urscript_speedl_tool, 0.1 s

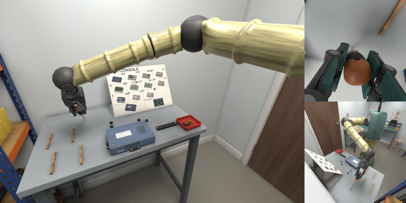R -361 344 605, -23 83 51, -90 1 -43, 31. Base. Camera 472, 0 44 90, 100 -1 0

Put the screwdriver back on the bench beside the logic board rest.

speedl(in_tool([0.115, 0.000, 0.048, -0.04, 0.28, 0.01]), a=5)
rq_move(193)
set_base([0.000, 0.000, 0.00])
